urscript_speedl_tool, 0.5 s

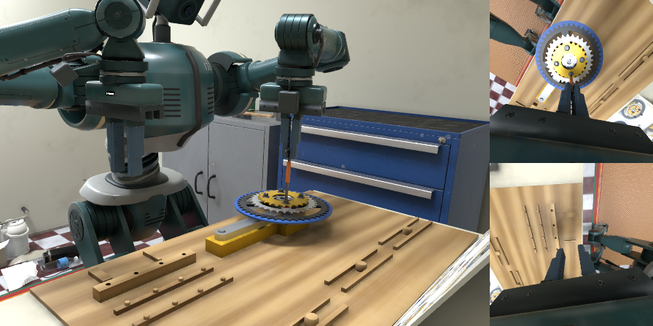R -170 152 598, 0 100 0, -85 0 53, 26. L 88 153 748, 0 100 5, 95 1 -32, 4. Base. Camera 321, 1 23 97, 100 -4 0

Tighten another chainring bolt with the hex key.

speedl(in_tool([0.000, 0.000, 0.000, 0.00, 0.00, 0.00]), a=5) # right
rq_move(195) # right
speedl(in_tool([0.002, -0.001, -0.019, 0.00, 0.00, -0.20]), a=5) # left
rq_move(254) # left
set_base([0.000, 0.000, 0.000])
